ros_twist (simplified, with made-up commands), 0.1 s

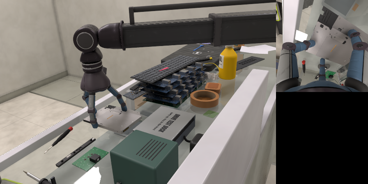R 534 -746 17, -1 1 -100, 8 100 1, 97, tips 0 -29 142, 70 41 147, -51 32 147. Camera 1038 -216 400, -74 -54 -40, -57 82 -7

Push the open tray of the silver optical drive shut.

twist: {linear: {x: -0.010, y: 0.015, z: 0.011}, angular: {x: -0.19, y: 0.07, z: 0.00}}
gripper: {position: 0.127}
thumb: {thumb_x: 0.000, thumb_y: -0.148, thumb_z: -0.001}
index: {index_x: 0.012, index_y: 0.003, index_z: -0.004}
middle: {middle_x: -0.055, middle_y: 0.027, middle_z: -0.005}
